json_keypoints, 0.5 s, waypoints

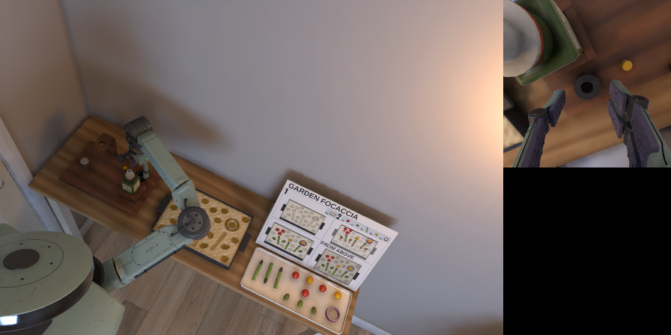R 679 161 79, -1 0 -100, 34 94 -1, 56. Base. Camera 95 -355 1397, 54 11 -84, 49 -85 20
{"arm": {"points": [679.7, 161.4, 198.7, 665.7, 125.4, 79.0, 691.7, 196.5, 78.5]}, "base": [0.0, 0.0, 0.000]}

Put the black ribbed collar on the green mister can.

{"arm": {"points": [678.0, 160.0, 155.1, 664.3, 124.6, 35.1, 690.3, 195.7, 35.1]}}
